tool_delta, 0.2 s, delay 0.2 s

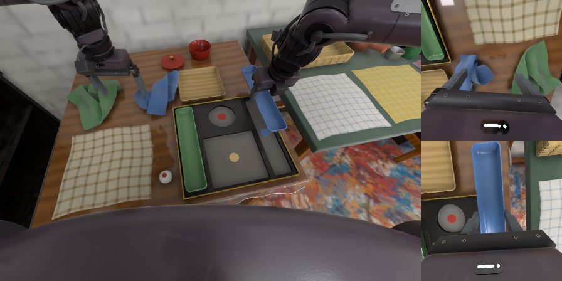R 167 395 398, -6 95 31, 98 0 20, 57. L -266 367 384, 0 100 0, -100 0 0, 110. Base. Head 0 60. Camera 1169, 0 87 50, 100 0 0

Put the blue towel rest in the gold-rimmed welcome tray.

R433492478500499500494 L500500500500500500500
